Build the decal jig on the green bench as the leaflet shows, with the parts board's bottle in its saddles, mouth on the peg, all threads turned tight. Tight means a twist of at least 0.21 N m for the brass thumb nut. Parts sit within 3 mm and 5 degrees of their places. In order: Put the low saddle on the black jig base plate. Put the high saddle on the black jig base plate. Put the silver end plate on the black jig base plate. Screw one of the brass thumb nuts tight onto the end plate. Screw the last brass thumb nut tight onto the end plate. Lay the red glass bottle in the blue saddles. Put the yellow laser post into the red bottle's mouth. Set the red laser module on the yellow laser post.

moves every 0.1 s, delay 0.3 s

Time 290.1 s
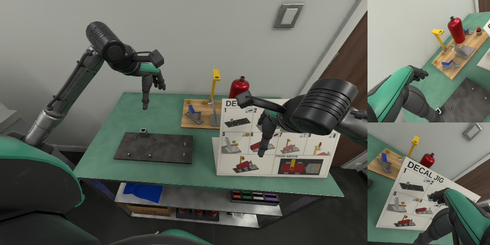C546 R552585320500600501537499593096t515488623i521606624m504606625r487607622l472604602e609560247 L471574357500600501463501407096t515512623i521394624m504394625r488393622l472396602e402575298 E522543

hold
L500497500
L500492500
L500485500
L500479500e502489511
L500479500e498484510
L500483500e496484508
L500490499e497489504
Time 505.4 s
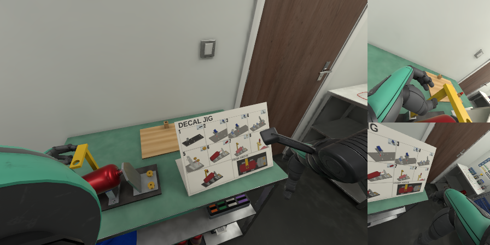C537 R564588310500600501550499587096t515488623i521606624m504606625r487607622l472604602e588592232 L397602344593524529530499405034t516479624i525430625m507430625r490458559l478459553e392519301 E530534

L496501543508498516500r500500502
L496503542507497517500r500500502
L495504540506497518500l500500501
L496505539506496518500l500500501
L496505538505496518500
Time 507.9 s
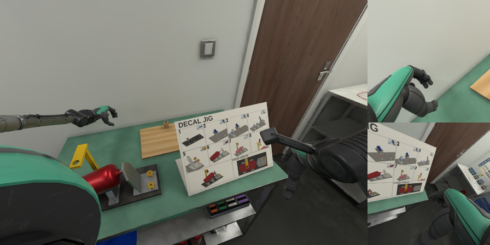C537 R564588310500600501550499587096t515488623i521606624m504606625r487607622l472604602e588592232 L400615418513591539501539408037t515479624i524427625m507427626r490460566l479461559e389544302 E530534

L541503509492511510500
L543501506493512510500
L545500503493514509500
L546497500493515507500
L546496498493516506500
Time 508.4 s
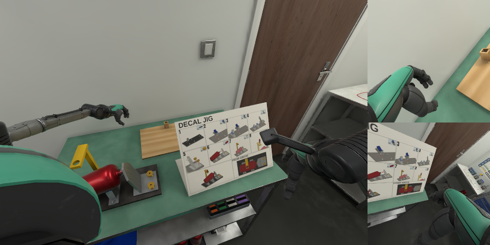C537 R564588310500600501550499587096t515488623i521606624m504606625r487607622l472604602e588592232 L416618421504596527481527406037t515479624i524427625m507427626r490460566l479461559e396556307 E530534

L545496495493517505500
L544496494493517504500
L542495492494517503500
L541494491495517503500
L539493490495517502500
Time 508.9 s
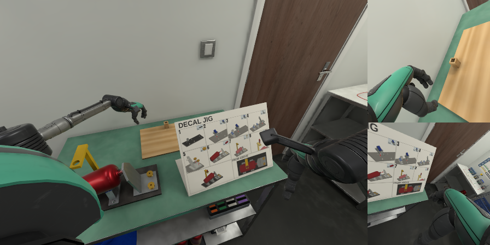C537 R564588310500600501550499587096t515488623i521606624m504606625r487607622l472604602e588592232 L439617420498599515453512412037t515479624i524427625m507427626r490460566l479461559e405562313 E530534

L538492489495518502500
L536492488496518501500
L536491486496518500500
L533491485497518500500
L531490484497519499500
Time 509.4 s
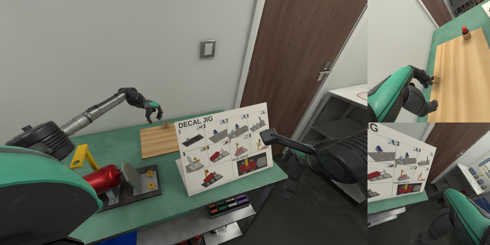C537 R564588310500600501550499587096t515488623i521606624m504606625r487607622l472604602e588592232 L459614415496600507428502430037t515479624i524427625m507427626r490460566l479461559e413564319 E530534

L528490484497518499500
L525490484497518498500
L520492486498515498500
L514494490499510498500
L508496495499505499500
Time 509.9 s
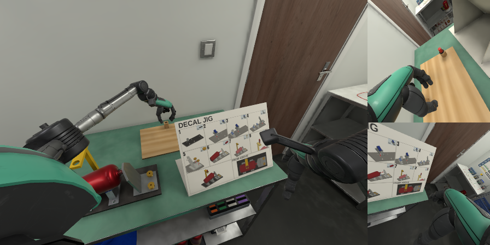C537 R564588310500600501550499587096t515488623i521606624m504606625r487607622l472604602e588592232 L475609407498600503410499456037t515479624i524427625m507427626r490460566l479461559e420565322 E530534

hold
L500500499500501500500
hold
L500500500500500500500
B503497499
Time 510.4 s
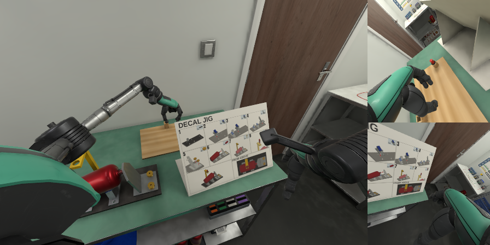C537 R564588310500600501550499587096t515488623i521606624m504606625r487607622l472604602e588592232 L481607403500600501405500469037t515479624i524427625m507427626r490460566l479461559e422565323 E530534

B510491495
B518483491
B526476488
B532470485
B535467483
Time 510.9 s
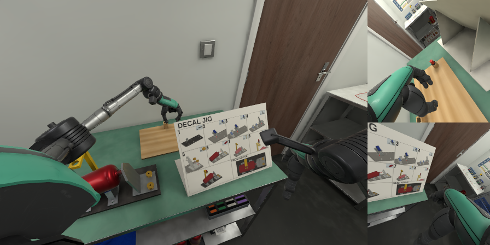C537 R564587310501600501550499587096t515488623i521606624m504606625r487607622l472604602e592592232 L481607403500600501405501469037t515479624i524427625m507427626r490460566l479461559e425565324 E530534

B535467484
B532471486
B525476488
B517484491
hold
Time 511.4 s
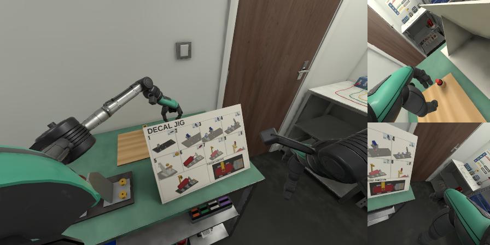C537 R564588310500600501550500586096t515488623i521606624m504606625r487607622l472604602e589592232 L480607403500600501405500469037t515479624i524427625m507427626r490460566l479461559e423565324 E530534

hold
hold
hold
hold
hold
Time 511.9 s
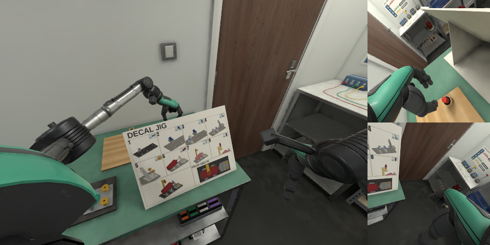C537 R564588310500600501550500587096t515488623i521606624m504606625r487607622l472604602e588592232 L481607403500600501405500469037t515479624i524427625m507427626r490460566l479461559e422565323 E530534

E508500
E531500
E564500
E598500
E622500
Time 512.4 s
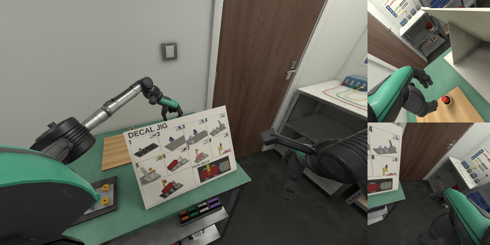C537 R565588309500600501551500586096t515488623i521606624m504606625r487607622l472604602e588592230 L483607403500600501405500470037t515479624i524427625m507427626r490460566l479461559e423565324 E530534

E630500
E621500
E595500
E559500
hold
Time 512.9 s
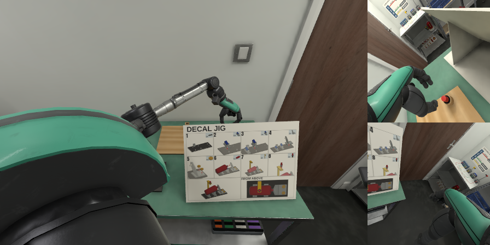C536 R594588265500600501587500549096t515488623i521606624m504606625r487607622l472604602e575592185 L570607387500600501402500522037t515479624i524427625m507427626r490460566l479461559e479565348 E561534

hold
hold
hold
hold
hold
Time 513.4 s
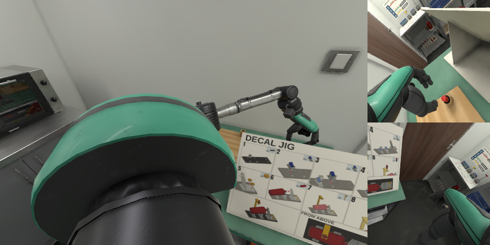C535 R600588238500600500597499524096t515488623i521606624m504606625r487607622l472604602e560592166 L609608362501600501412500547037t515479624i524427625m507427626r490460566l479461559e510565349 E576534

hold
Le498493503
Le497487506
Le497484507
Le498485506
Le497486505
Le499486505
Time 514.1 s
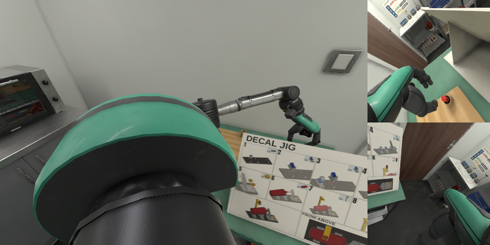C535 R600588238500600501597499524096t515488623i521606624m504606625r487607622l472604602e560592166 L609608362501600501412500547037t515479624i524427625m507427626r490460566l479461559e510561351 E576534

hold
L500499501e500493502
hold
hold
hold
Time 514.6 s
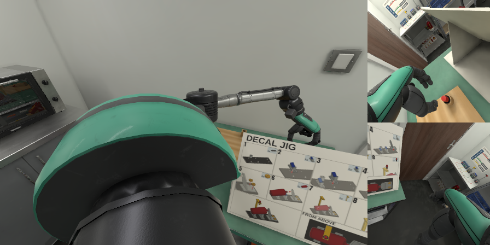C535 R600588238500600500597499524096t515488623i521606624m504606625r487607622l472604602e560592166 L609608362501600501412500547037t515479624i524427625m507427626r490460566l479461559e509556353 E576534

L500506499
L501513500
L501524501
L501530502
L501528501
L501519501
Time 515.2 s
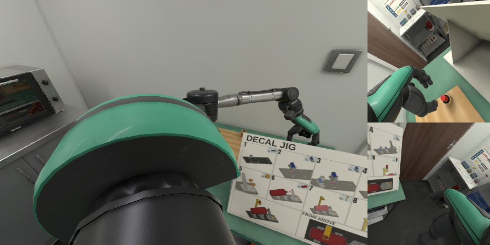C535 R600588238500600501597499524096t515488623i521606624m504606625r487607622l472604602e560592166 L609611363501600501412500547037t515479624i524427625m507427626r490460566l479461559e510557352 E576534

L501509500
hold
hold
hold
hold
